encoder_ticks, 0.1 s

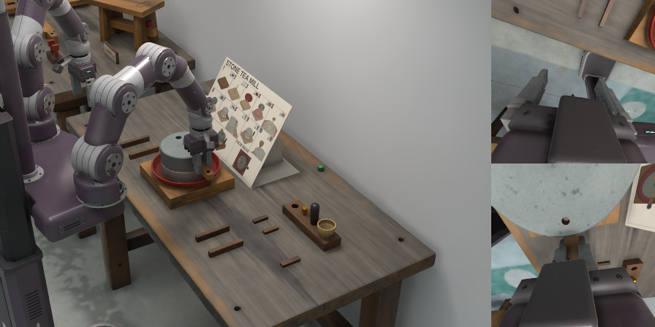R joints -17 30 37 80 1 33 -67, 463 -67 121, 1 1 -100, 99 -13 1, 23. L joints 35 1 26 117 0 36 -35, 302 358 244, 0 0 -100, 0 -100 0, 94. Torso joints 757. Base. Camera -623 -1639 1395, 52 65 -55, 78 -62 0
1859,2384,2466,2960,2054,2420,1290,23,2447,2057,2346,3374,2047,2463,1648,94,757,0,0,2048

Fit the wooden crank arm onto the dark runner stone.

1850,2386,2463,2956,2055,2425,1301,0,2447,2057,2347,3374,2048,2463,1647,94,758,0,0,2048
